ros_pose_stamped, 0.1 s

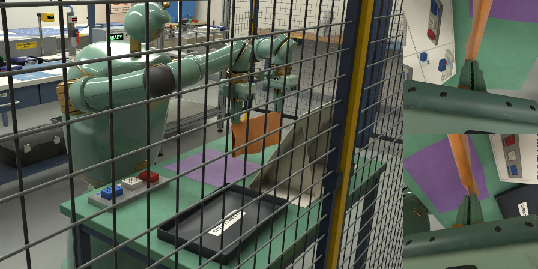R 503 64 188, 1 0 -100, 98 -22 1, 3. L 547 271 187, 0 1 -100, -98 22 0, 2. Base. Camera 1230 -1164 615, -54 78 -32, 81 58 3
right_pose: {position: {x: 0.5031, y: 0.0641, z: 0.1875}, orientation: {x: 0.781, y: 0.625, z: 0.002, w: 0.004}}
right_gripper: {position: 0.0025}
left_pose: {position: {x: 0.5473, y: 0.2712, z: 0.1872}, orientation: {x: -0.626, y: 0.780, z: 0.002, w: 0.003}}
left_gripper: {position: 0.0019}
base: {forward: 0.0000, left: 0.0000, turn_left: 0.000}

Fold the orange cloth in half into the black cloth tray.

right_pose: {position: {x: 0.5025, y: 0.0646, z: 0.1878}, orientation: {x: 0.781, y: 0.625, z: 0.002, w: 0.005}}
right_gripper: {position: 0.0049}
left_pose: {position: {x: 0.5469, y: 0.2722, z: 0.1874}, orientation: {x: -0.626, y: 0.780, z: 0.002, w: 0.003}}
left_gripper: {position: 0.0031}
base: {forward: 0.0126, left: -0.0232, turn_left: -0.023}
